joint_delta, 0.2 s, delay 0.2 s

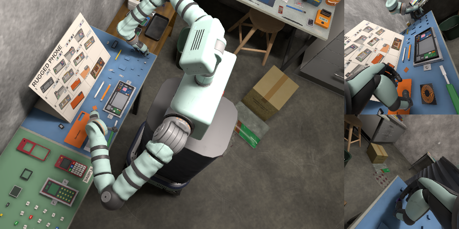R joints 78 53 -112 88 143 -86 -119, 355 -271 810, 0 0 -100, -100 0 0, 2, tips 15 28 90, 15 48 91, 6 36 60. L joints 24 65 -44 123 -141 55 173, 374 195 863, -1 0 -100, -65 76 0, 14, tips 14 -21 91, 14 -58 92, 5 -36 62. Torso joints 294. Base. Camera 80 625 2297, -1 -40 -92, -91 -38 17

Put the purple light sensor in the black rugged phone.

R529489492529517499535498t500503499i500497499m500501498 L499498498496500498498499t500500500i500500500m500500499 T502 B500500500
